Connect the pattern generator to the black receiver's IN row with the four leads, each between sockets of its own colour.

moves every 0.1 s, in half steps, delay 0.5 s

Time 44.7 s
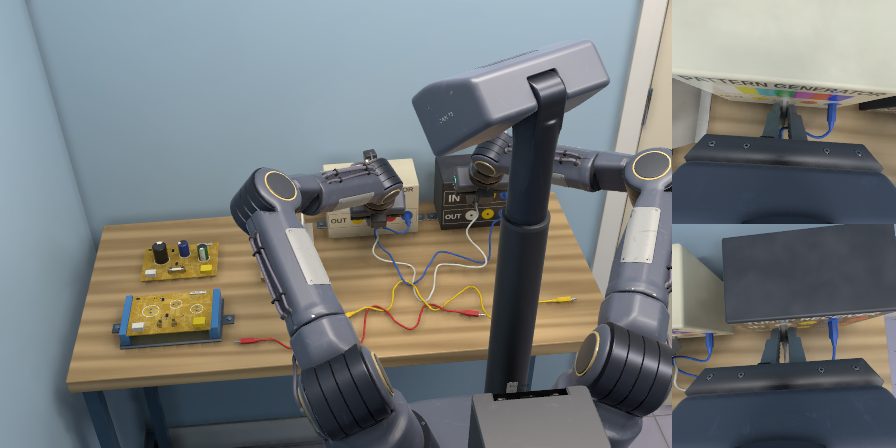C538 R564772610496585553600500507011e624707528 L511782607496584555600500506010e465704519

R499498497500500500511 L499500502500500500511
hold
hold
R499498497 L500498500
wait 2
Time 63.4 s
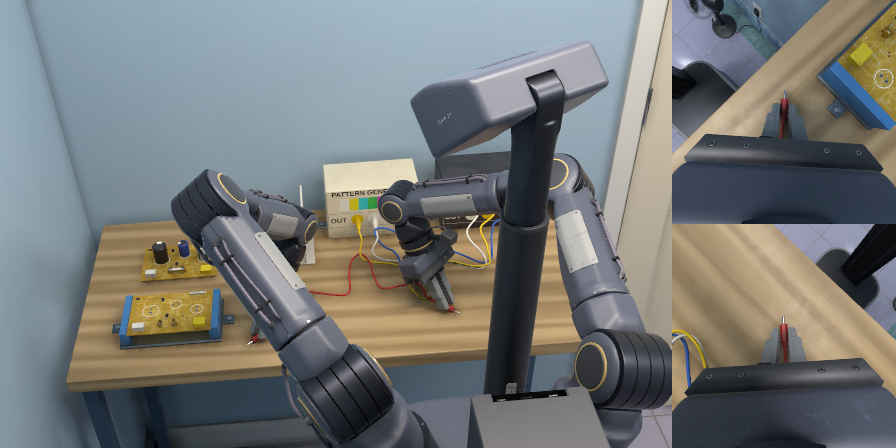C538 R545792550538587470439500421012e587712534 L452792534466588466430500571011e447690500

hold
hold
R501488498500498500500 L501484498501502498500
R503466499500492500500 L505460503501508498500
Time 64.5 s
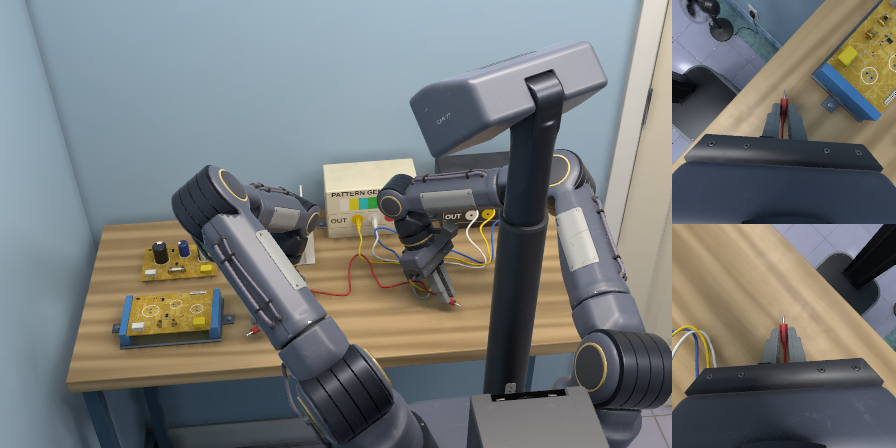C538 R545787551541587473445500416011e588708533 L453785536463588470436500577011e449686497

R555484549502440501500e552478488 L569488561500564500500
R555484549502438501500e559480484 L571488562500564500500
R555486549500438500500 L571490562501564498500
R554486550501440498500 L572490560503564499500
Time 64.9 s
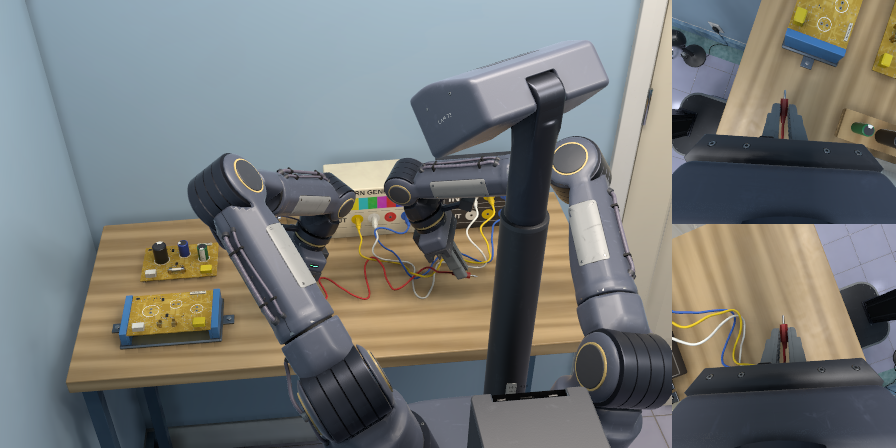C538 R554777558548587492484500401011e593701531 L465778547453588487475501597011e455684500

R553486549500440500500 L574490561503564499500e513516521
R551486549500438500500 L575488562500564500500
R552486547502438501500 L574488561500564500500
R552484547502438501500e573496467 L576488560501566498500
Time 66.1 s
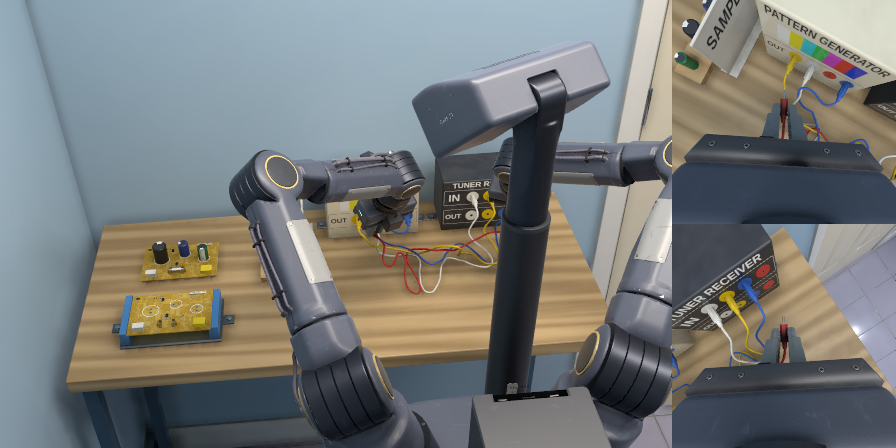C538 R587768590519588545592500462011e633691515 L511771587480588544592501539011e467692514

R496506507 L497514501
R498504504 L498506499
R499500502 L498502499
hold
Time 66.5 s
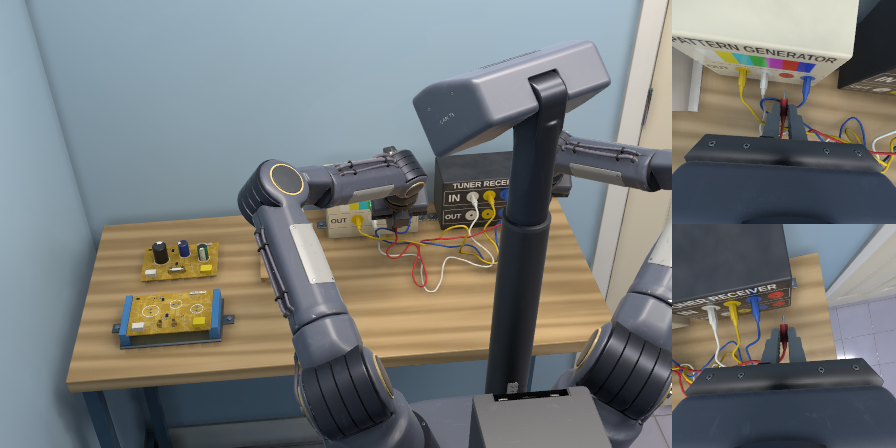C538 R593770600500587548600500499011e642698514 L521777597496588548600500509011e468700519

hold
hold
hold
hold
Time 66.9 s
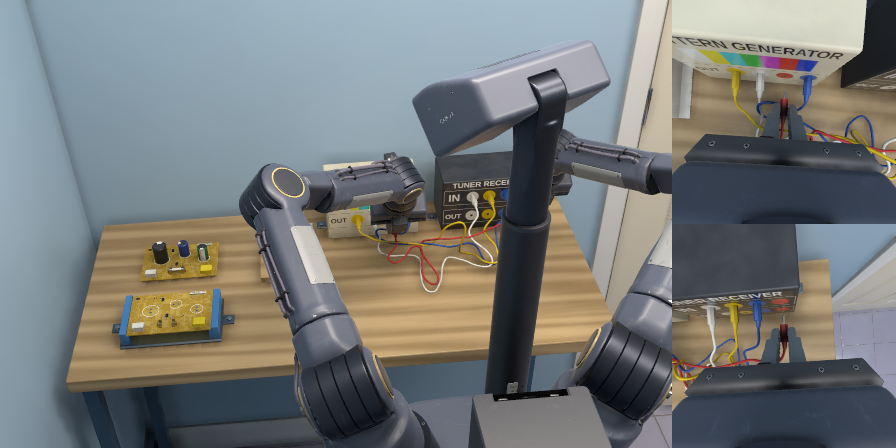C538 R592772603497588548600500507011e642701515 L521781598497588548600500506011e468702520

R497498496 L496500498
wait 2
L499498497
hold
R499498502 L498498499
R497500510 L497498510
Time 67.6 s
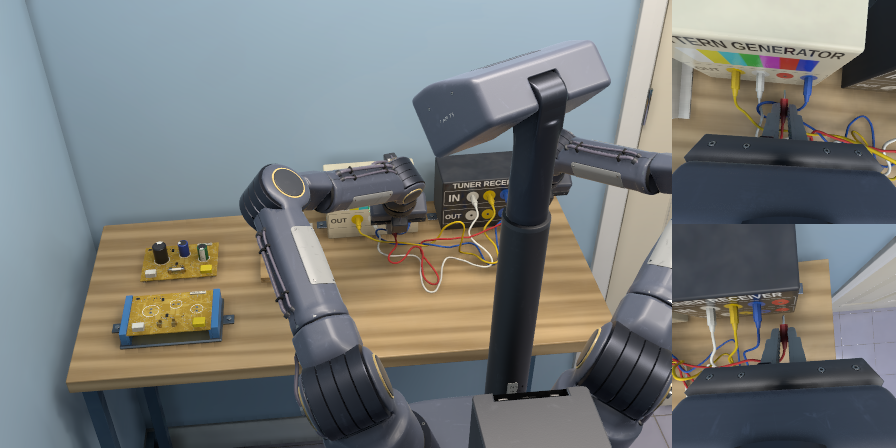C538 R592772603497588548600500506011e642701515 L521781598497588548600500507011e468703520

R495500518 L496498520
R496500520 L497498521
R499498518 L498498517
R499498513 L499498513
R498498512 L499498513
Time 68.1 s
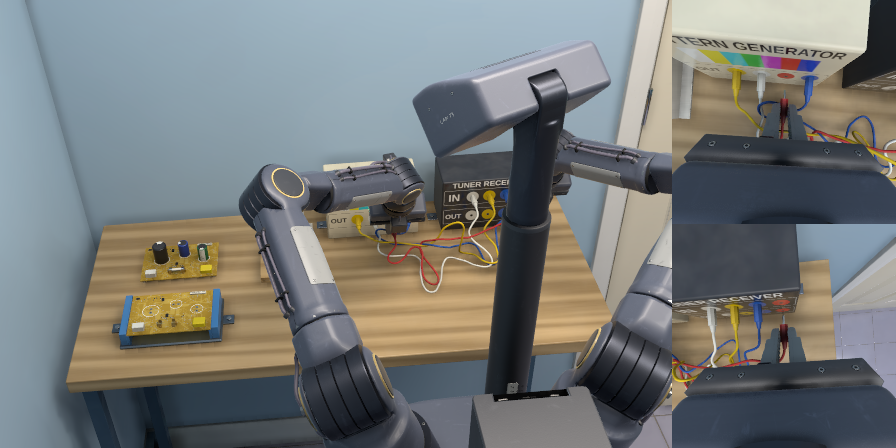C538 R592772604497587548600500506011e642701516 L521781598497588548600500506011e468703520

R497498514 L499500515
R499496518 L498500517
R499496522 L498500520503500499500
R499498522 L497498521
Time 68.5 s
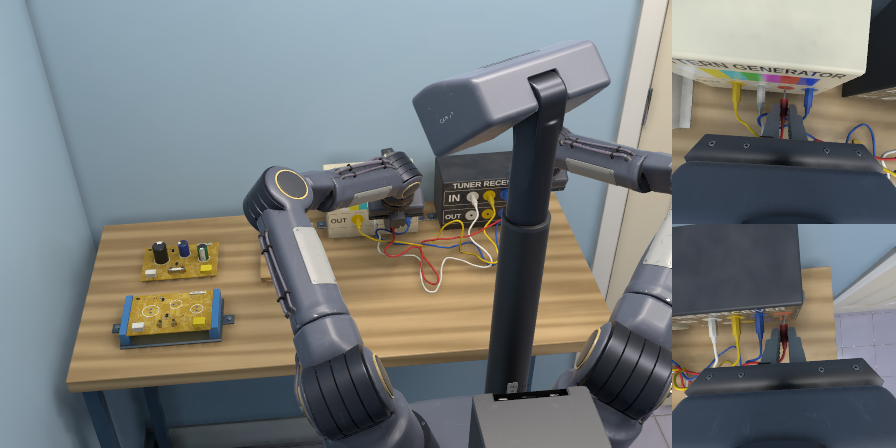C538 R592772608497588548600500506011e640703518 L520781603497588548600500507011e470704521

R500498525 L497498521
R499496527 L499498518e503514506
L498498517
hold
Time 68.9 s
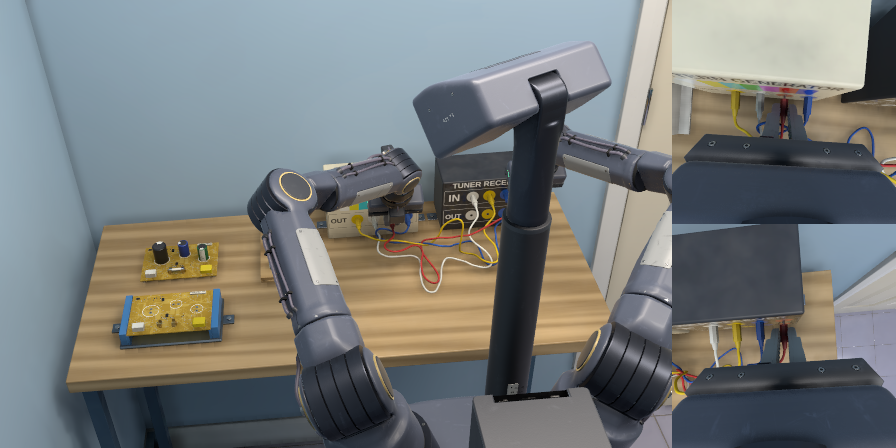C538 R591772610497588547600500506011e638705520 L520781606497588547600500507011e471706522

hold
R499498506 L499498506
R499498497 L499498497
R500498496 L498498495
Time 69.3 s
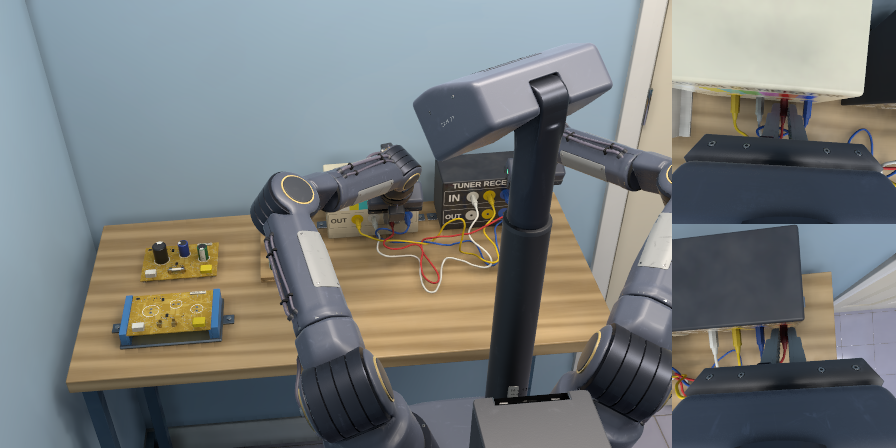C538 R591772612497589546600500506011e636706522 L520781607497589546600500506011e472708523

R500498496 L498498495
hold
hold
R498496499e501508503 L498498499
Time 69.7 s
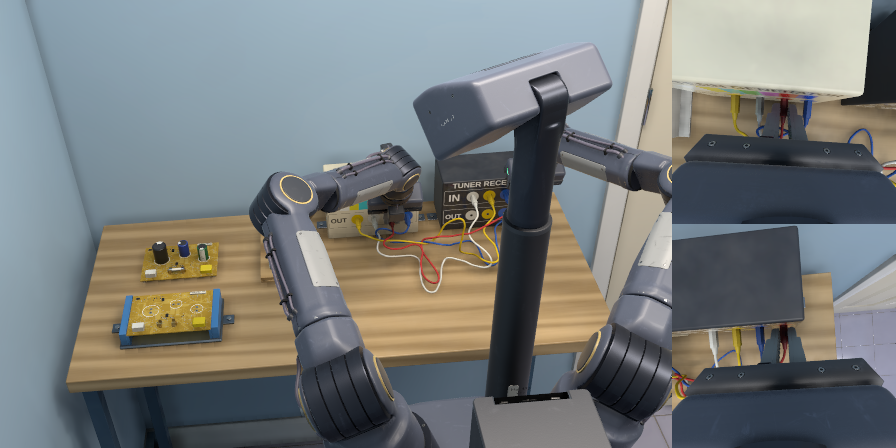C538 R591772612497588547600500506011e636706522 L520781607497588547600500506011e472708523

R499498502500500500511e499512506 L499498502499500502511
hold
R499498502
hold
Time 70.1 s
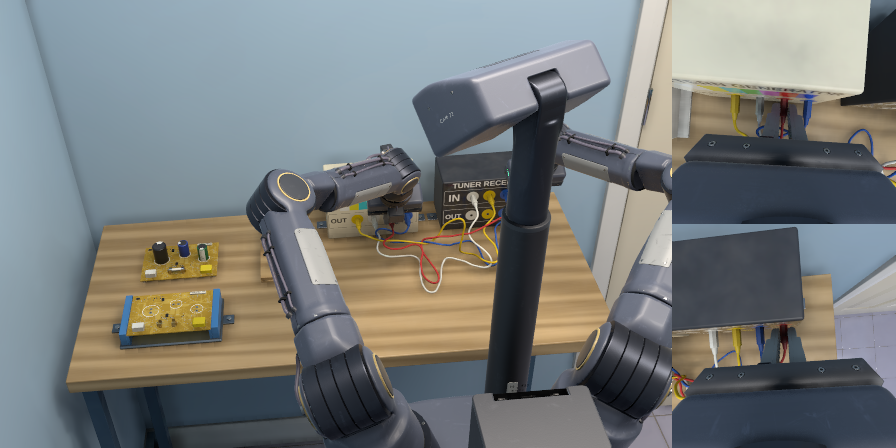C538 R591772612497588548600500507011e637705521 L520781607497587549600500506011e471707523

hold
hold
R500494496 L500496496
R500478488 L499486493
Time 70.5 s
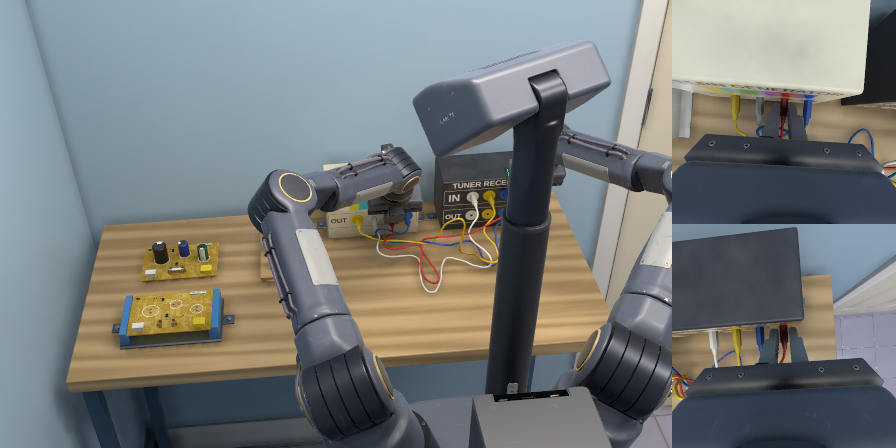C538 R591772612497588548600500506022e638706521 L520781607497588548600501506012e471707523

R498458478 L501472487501498498500
R495446463503500499500 L497458480502486492500
R490444447503500499528 L491454475501472485500
R486448435503500499500e517456461 L480454473501454473500
R482456433504500502500 L472462471501438464500
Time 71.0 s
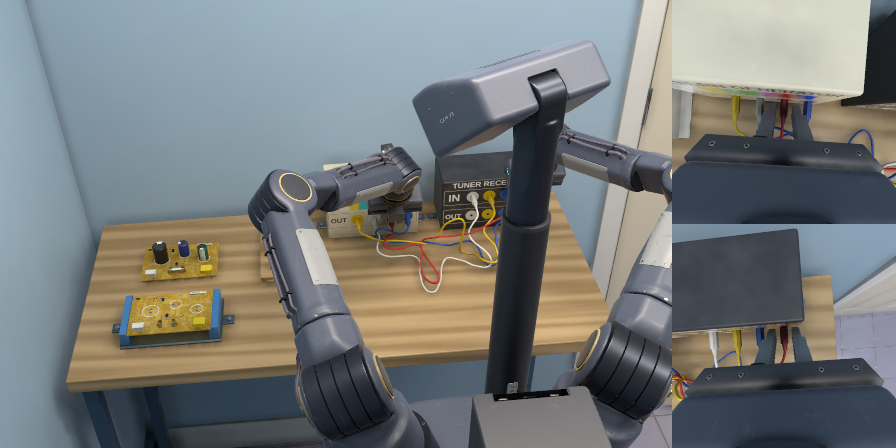C538 R591772612497588548600500507022e637706521 L520781607496588548600501506022e471707523

R482462433504500502500 L465466472503426458500e469476474
R484464438503500499500 L464468471503420456500e470476472
R487472449503500499500 L458472472502418455500e471474470
R490480465 L456474476502418455506e473474469
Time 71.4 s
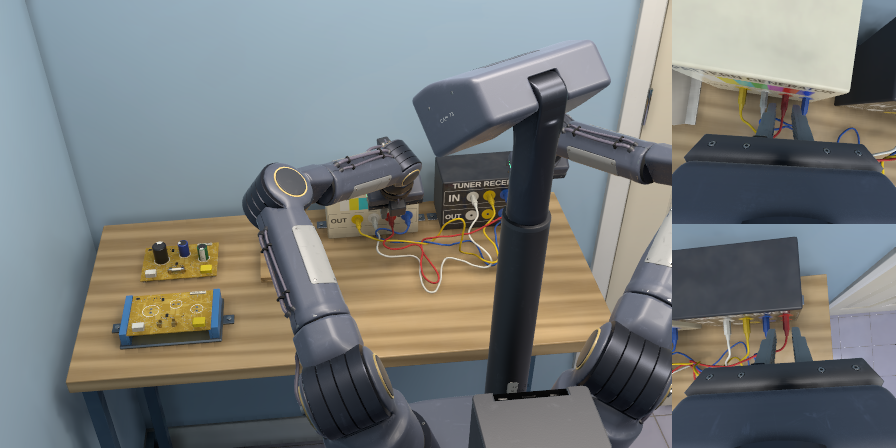C538 R590762605497587549600500506022e640697515 L519774603496587549599495516022e469701520

R495488477 L452476480502418455500e473478469
R497490485 L450480486503418454500e474482472
R498494492 L449484493502420455500e477486476
R498496495 L445488497502418455500e479488477
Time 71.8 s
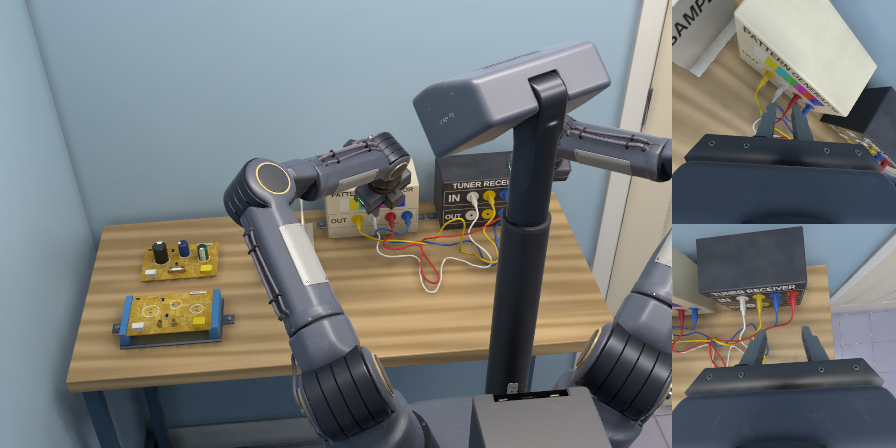C538 R587754592497586552600500506050e642688506 L513767598497587549573469561022e463695514

L445492500503420456500e481492480
L446494502503420456500e484496484
L446498507503420456500
L446498511503420456500
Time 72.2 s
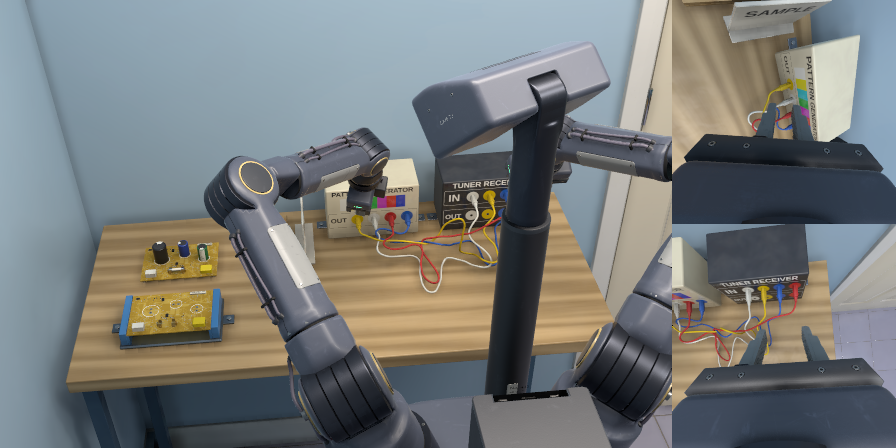C538 R586751586497585552600500506050e643685502 L503762594497587548514452587024e457690507

L449498511503420456500
L447498510502422455500
L451500510502432462500e488508498
L453504511501442469500
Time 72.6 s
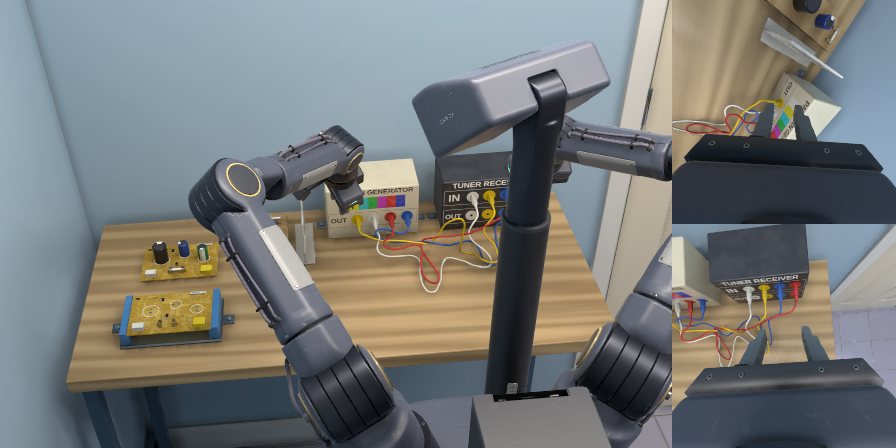C538 R585751586497585552600500506050e643684502 L492760594497587548449457574028e453687502

L467508509502456476500
L482510508502470483500
L493510505500484491500
L498508504
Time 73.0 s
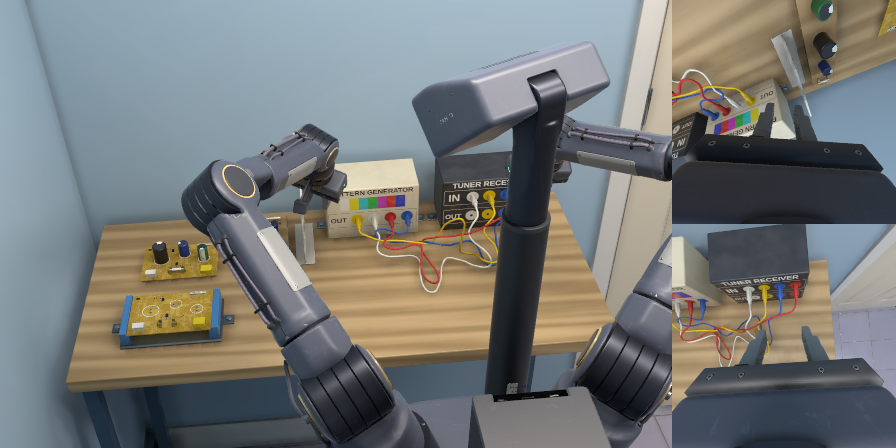C538 R586751586497585552600500506050e643684502 L480760597497587548406481529028e451687500

L499504502
L500500500
hold
hold
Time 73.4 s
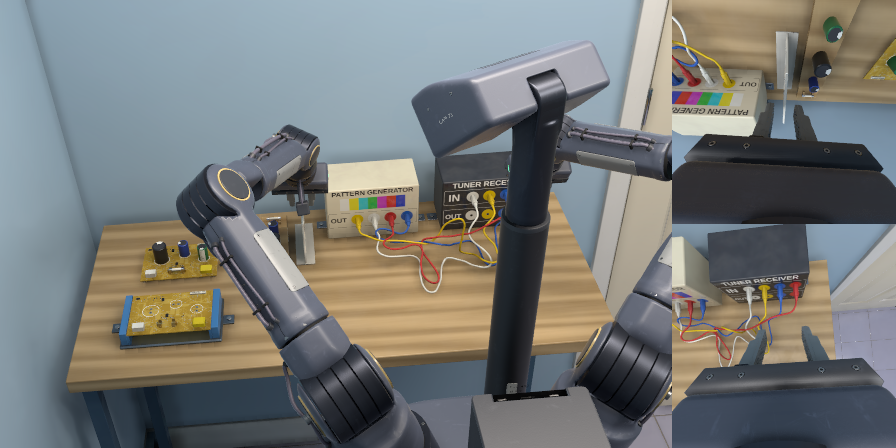C538 R585751586497585552600500506050e643684502 L473762599497587548400499496028e449688500

hold
L501498498
L504498497
hold
hold
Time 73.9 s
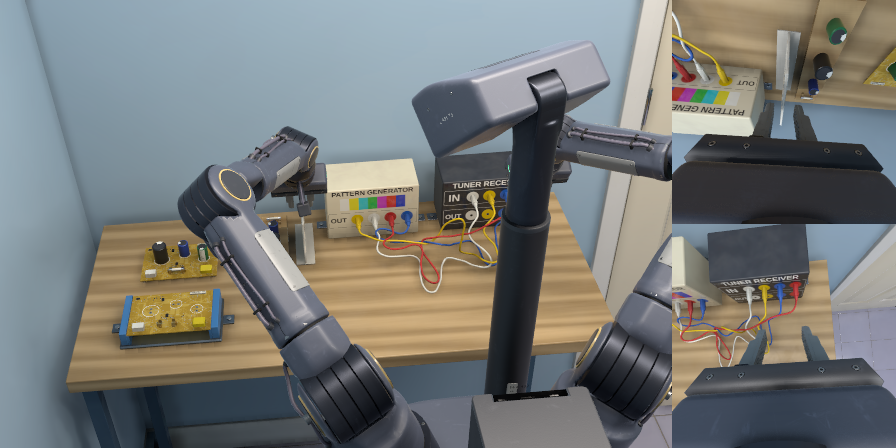C538 R585751586497585552600500506050e643684502 L473763600497588548400500494028e449689501

hold
L499514506
L499530513
L500544521
L501546523
L501540519
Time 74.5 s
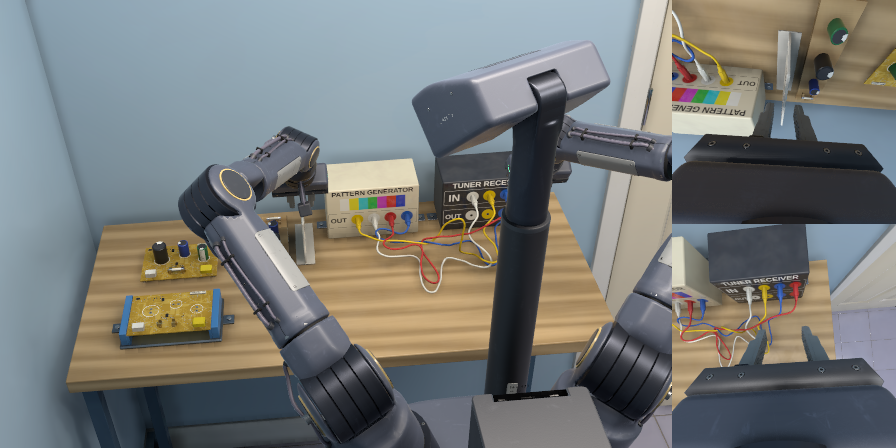C538 R585751586497585552600500506050e643684502 L473763600497588548400500494028e449689501

L500526512
L497514505
hold
hold
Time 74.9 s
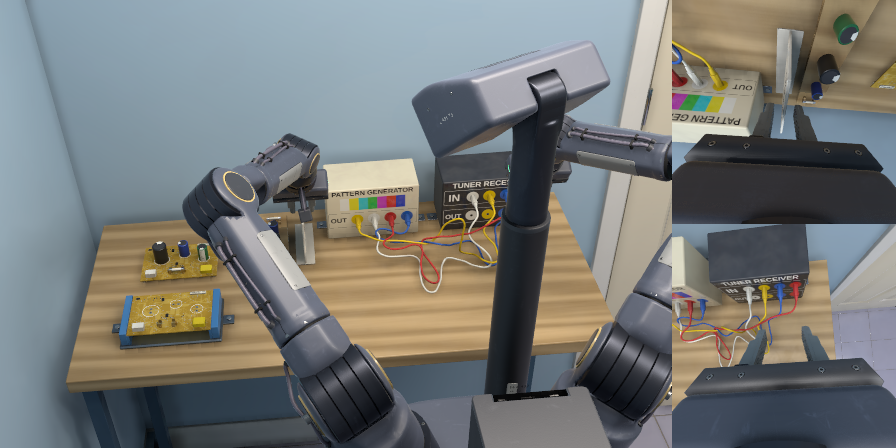C538 R585751586497585552600500506050e643684502 L473770604497588548400500494028e450693504

L501496498502500501472
hold
hold
hold
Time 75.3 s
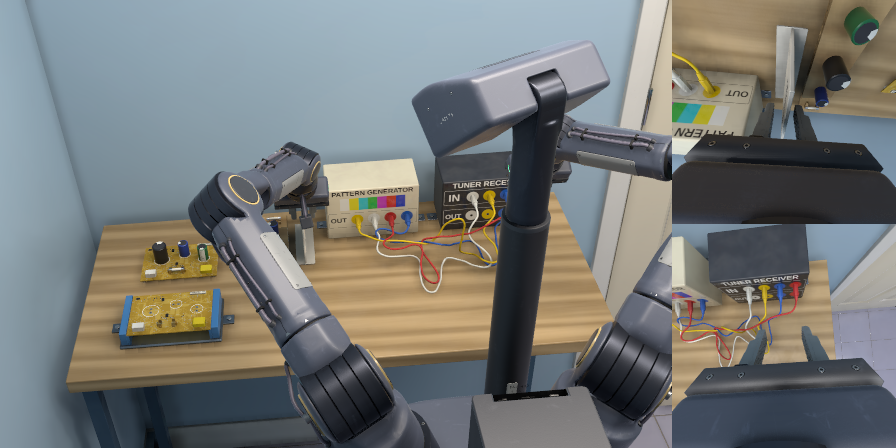C538 R585751586497585552600500506050e643684502 L473776606497588548400500494028e451697508

hold
hold
hold
hold
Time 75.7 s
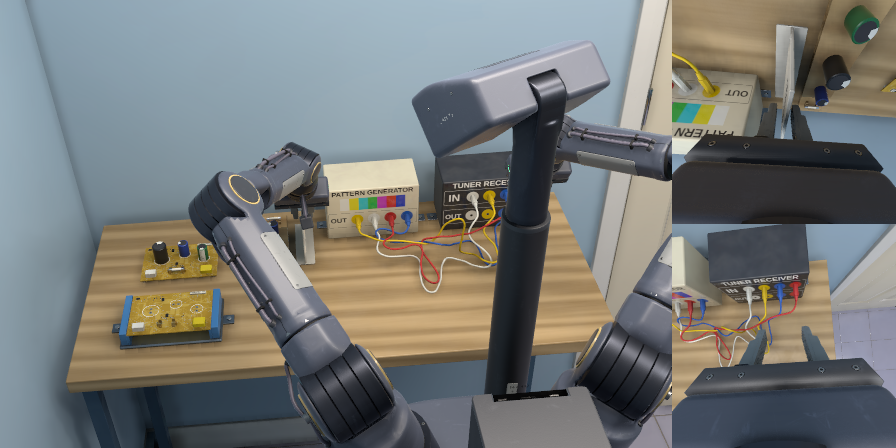C538 R585751586497585552600500506050e643684502 L473775606497587549400500494012e451697508

L501484489
L503472479e493486484
L502470462
L504476447
L508484440500512500500
L511492438498526499500
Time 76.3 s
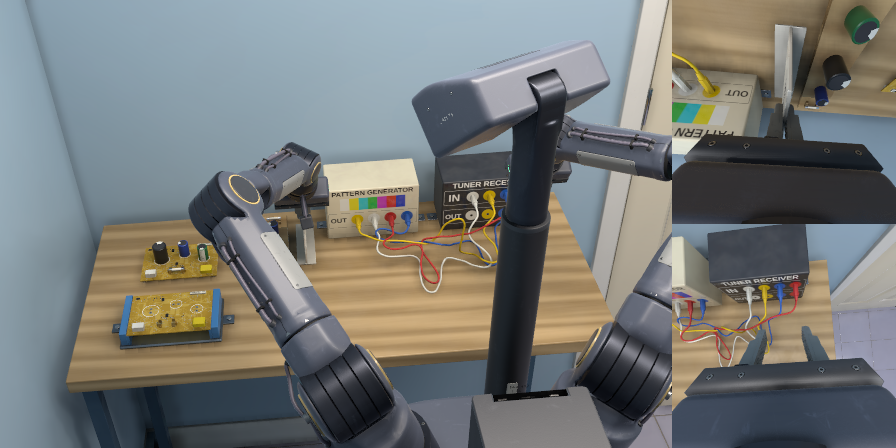C538 R585751586497585552600500506050e643684502 L473775606497587548400500494003e451697508

L511498438498544499500
L514498437500556500500
L519498437500562500500e441524454
L525498438500564500500e443536462
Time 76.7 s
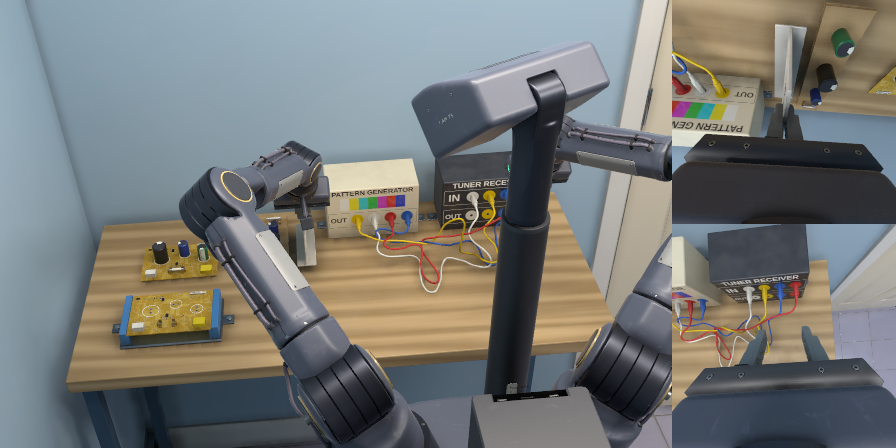C538 R585751586497585552600500506050e643684502 L474770598497587549400500495003e449691502

L534500443500564500500
L544502449498564499500
L556502465498564499500
L563504477500564500500
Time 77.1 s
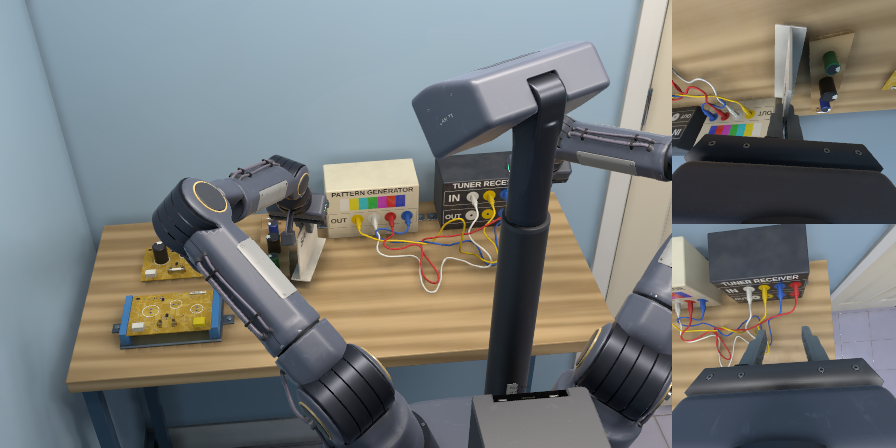C538 R585751586497585552600500506050e643684502 L476769585513587547404500528003e441688492

L567504491501566498500
L564504499500564500500e511562559
L564504503500562500500
L560506503502554501500
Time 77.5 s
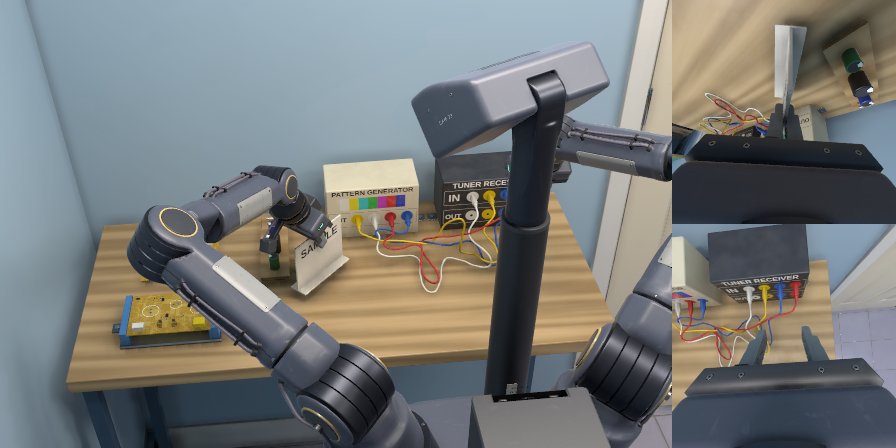C538 R585751586497585552600500506050e643684502 L484770574533588535427500568003e431696486

L558510502502542501500
L552514501500528500500
L538514501500514500500
L525512500
